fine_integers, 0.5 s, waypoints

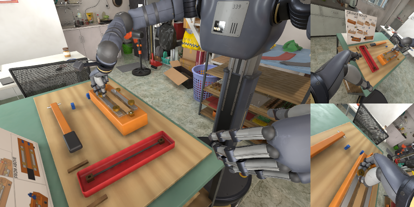R 563 -273 96, 0 -1 -100, 7 -100 1, 16, tips 11 30 124, 24 61 125, 6 63 125, -10 43 56, -22 42 51. L 518 297 255, -36 -74 -57, -93 31 18, 96, tips 15 12 123, 21 -106 124, 4 -106 125, -13 -107 122, -28 -104 102. Base. Camera 766 371 441, -51 -67 -54, -78 63 -3
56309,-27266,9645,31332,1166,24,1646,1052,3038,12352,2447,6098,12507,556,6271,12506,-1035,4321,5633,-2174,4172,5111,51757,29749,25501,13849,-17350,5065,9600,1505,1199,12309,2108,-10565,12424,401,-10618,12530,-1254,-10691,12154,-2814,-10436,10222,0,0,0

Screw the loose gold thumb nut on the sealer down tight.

56117,-27290,9627,31104,-4417,-7,145,2295,5244,11596,2147,4933,12111,534,5116,12017,-1047,4338,5608,-2124,4081,5130,51698,29741,25540,13846,-17357,5073,9600,1502,1196,12309,2112,-10563,12425,401,-10617,12531,-1257,-10692,12154,-2817,-10435,10223,-8,1,-4
